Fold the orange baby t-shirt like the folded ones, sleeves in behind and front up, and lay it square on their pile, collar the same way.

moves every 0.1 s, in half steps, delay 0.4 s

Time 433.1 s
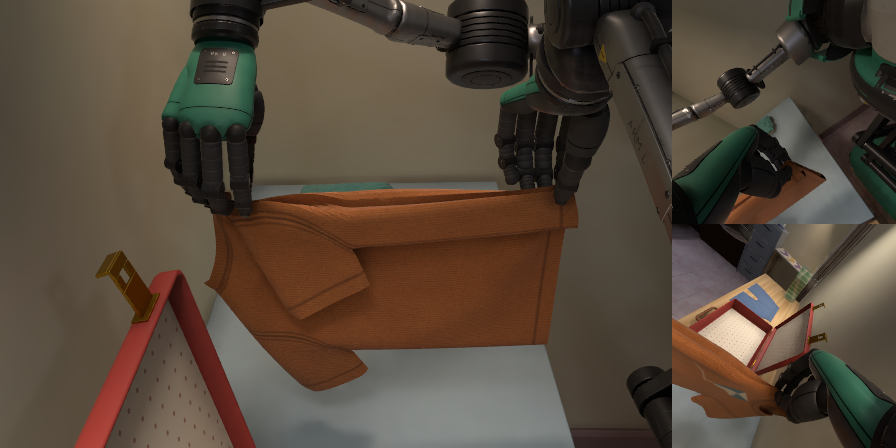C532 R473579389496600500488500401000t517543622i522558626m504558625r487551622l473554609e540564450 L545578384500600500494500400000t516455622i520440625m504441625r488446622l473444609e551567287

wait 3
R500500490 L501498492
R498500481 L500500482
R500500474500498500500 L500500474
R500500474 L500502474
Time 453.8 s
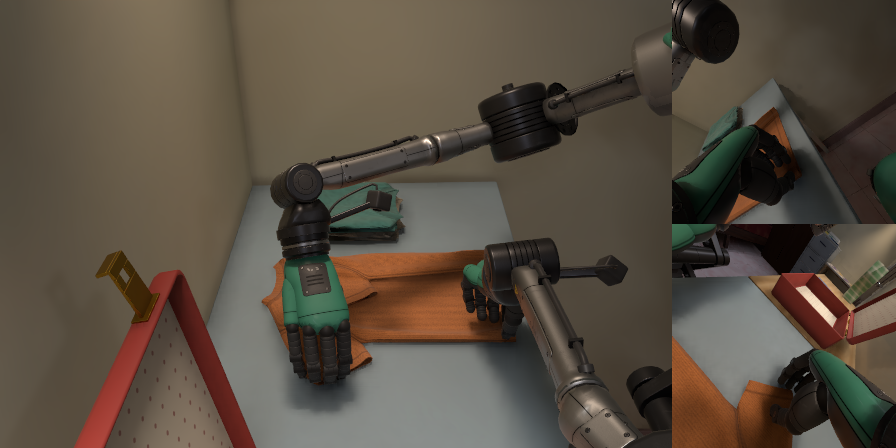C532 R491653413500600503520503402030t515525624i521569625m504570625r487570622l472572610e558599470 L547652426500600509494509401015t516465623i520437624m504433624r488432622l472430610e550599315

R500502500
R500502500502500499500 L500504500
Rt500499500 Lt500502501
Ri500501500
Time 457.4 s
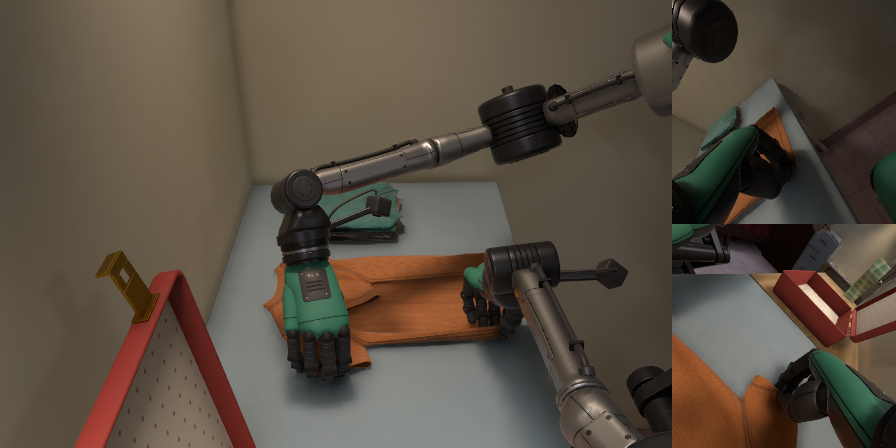C532 R491654414501600504520503402000t516546621i522557625m505554623r487552622l472553610e557600469 L547653426500600509494509401000t515455621i521444625m504445624r488449622l472447610e550600315

R499488483498500501500m500494498 L499492480497500500500r500501500
R498490476 L498494473t503477488
R499492470497502500500l500499500 L499494467497500500500
R498492466t504522489 L497496461i496516493
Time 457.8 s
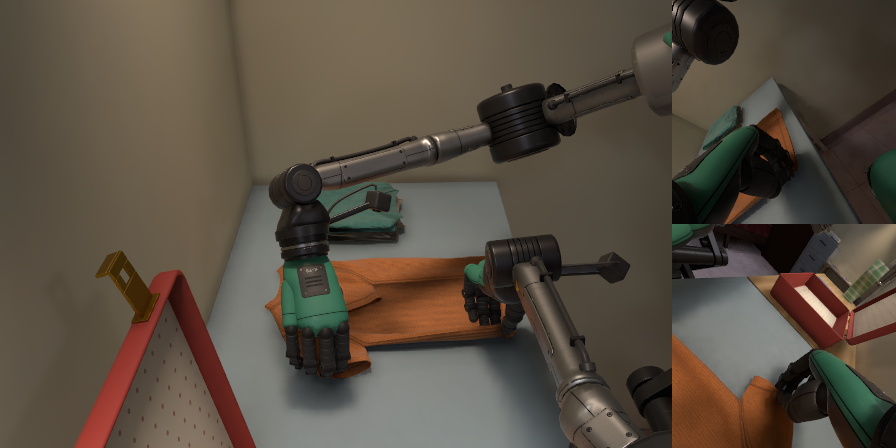C532 R491652412500600504520503402000t515546621i521557625m505554623r487552622l472553610e557599469 L547651424500600507494507400000t515455622i522444625m503446624r488450622l473448610e550598314

R498492463r500499500 L498496460497500500500t503477488
R498492463i498482492 L498496460
R498492466498502501500t504522488i498481492 L497496461497502500500i497517493e504484468
R497492468 L498498463l500501500e504484471
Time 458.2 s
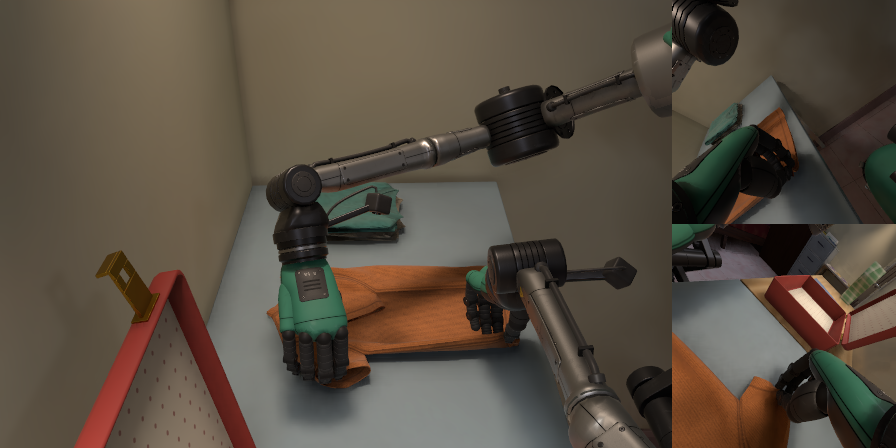C532 R490650407500600502519502402000t515546621i521557626m504553624r487551622l472553610e556599467 L547650418500600505494505400000t516454621i524446625m503446625r488450622l473448610e550597309

R499494470498502501500 L499498464497500500500t504477488i498518492m501508496
R499496470 L498498466r500501500
R497494471497502500500 L496498467497500500500
R498494473 L497498468m502509496
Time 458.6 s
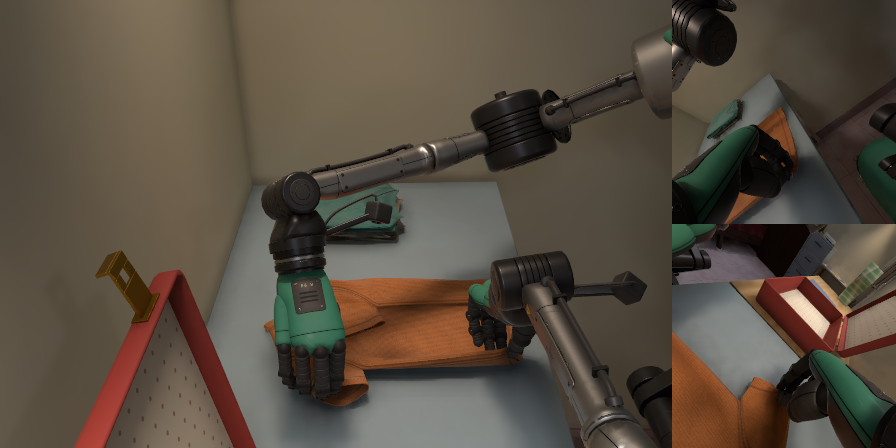C532 R490648399500600502518502402000t514546621i518557626m504554624r487550622l472552610e554599463 L546649410500600504494504400000t514454621i521445626m503446625r488450622l473448610e551595302

R498494476500502500500 L497498471496500501500t507476488
R499496477500504500500 L498500473
R498498478 L498500476
R499498480 L499500477
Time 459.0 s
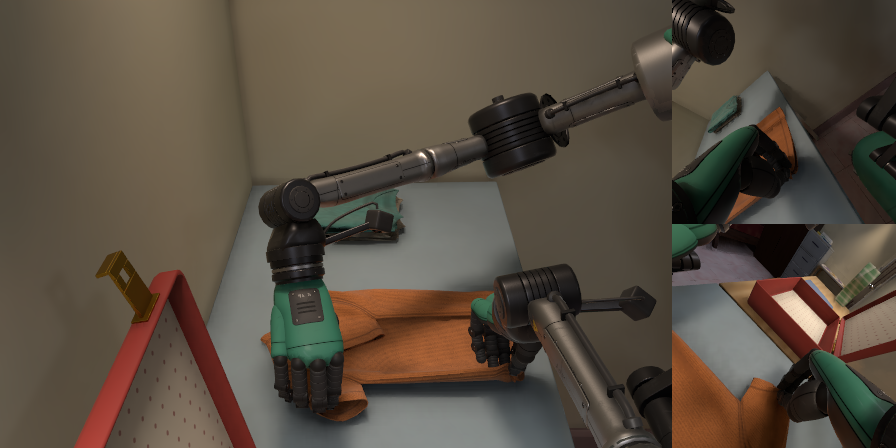C532 R489647393500600500517500401000t514546621i517558626m504554624r487550622l472552610e553599459 L546649402500600502494502400000t512454621i517445625m503445625r488451622l473449610e553593296

R499498483 L499500480
R500498487 L499500486
hold
hold
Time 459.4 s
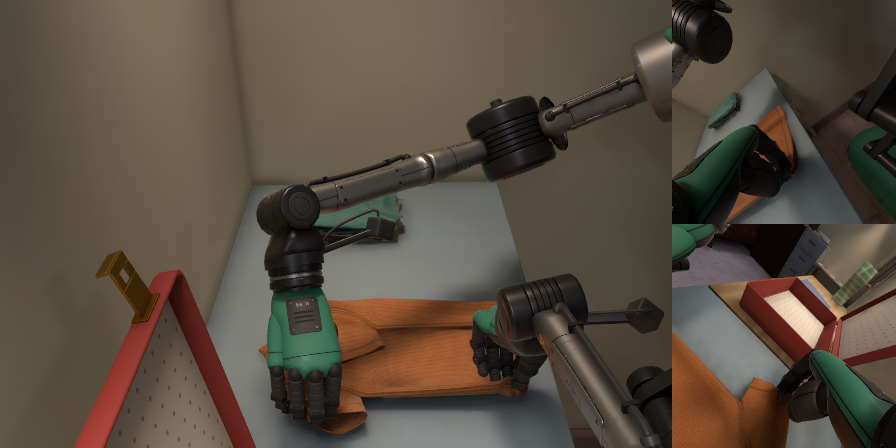C532 R489647388500600500515500401000t514546621i517558626m504554624r487550622l472552610e552599456 L545649397500600501494501400000t512454622i517445626m503445626r488451622l473449610e555591291

hold
hold
hold
hold
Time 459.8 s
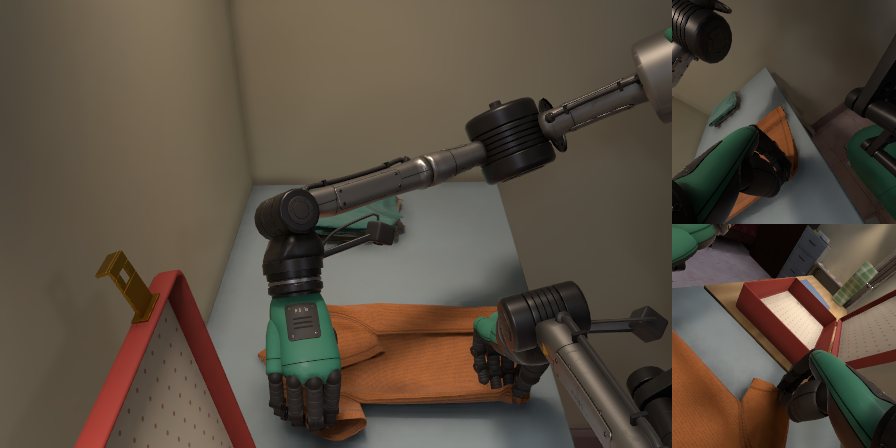C532 R489646386500600500515500401000t514546621i517558626m504554624r487550622l472552610e551599454 L545649394500600501494501400000t512454622i517445625m503444626r488451622l473449610e557591289

hold
hold
hold
hold
hold
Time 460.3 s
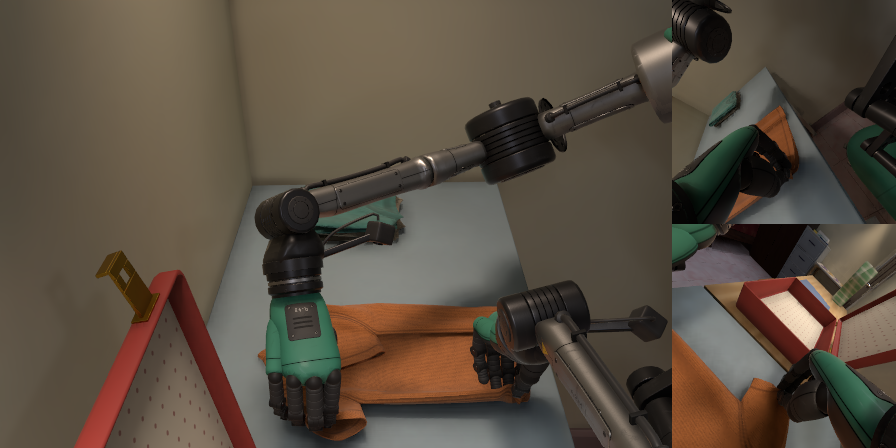C532 R489646386500600500515500401000t514546621i517558626m504554624r487550622l472552610e551599455 L545649394500600500494500400000t512455622i517445626m503444626r488451622l473449610e557591289

hold
hold
hold
hold
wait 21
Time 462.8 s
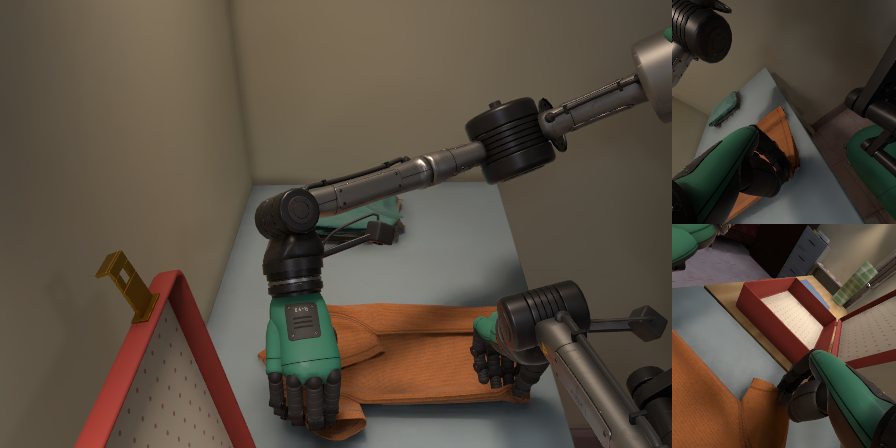C532 R489646386500600500515500401000t514546621i517558626m504554624r487550622l472552610e551599455 L545649394500600500494500400000t512454622i517445625m503444626r488451622l473449610e557591289

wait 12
R500494503498502501500 L501498502498500501500
R501488504497504500500 L501496502
R501484507497504500500 L501494504
R501482507497504500500e500492516 L501494504497500500500
R502482509497504500500 L501494504497502500500
R502482512497506500500 L501494504
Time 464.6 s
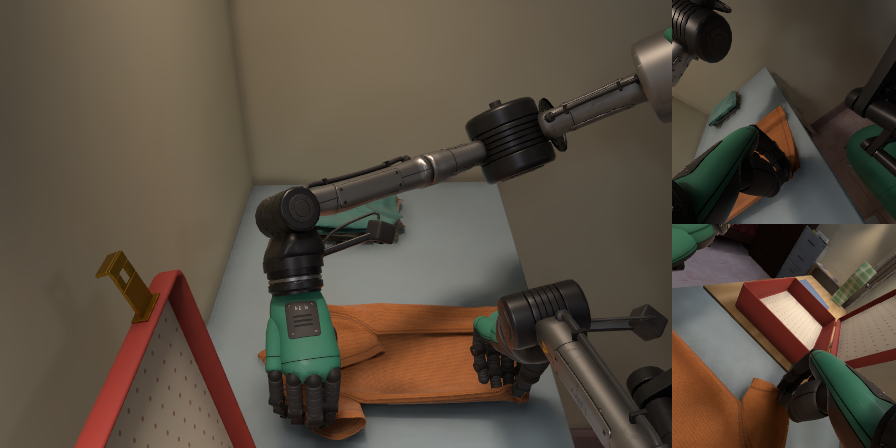C532 R488646387500600500514500401000t514546621i517558626m504554624r487550622l472552610e551599455 L545648395500600500494500400000t512454622i517445625m503444626r488451622l473449610e556591289

R503482513497506500500 L499494506
R501480514497506500500m501494497 L501494507497500500500
R503480516497506500500 L501494507
R502482522497506500500 L501494507497502500500
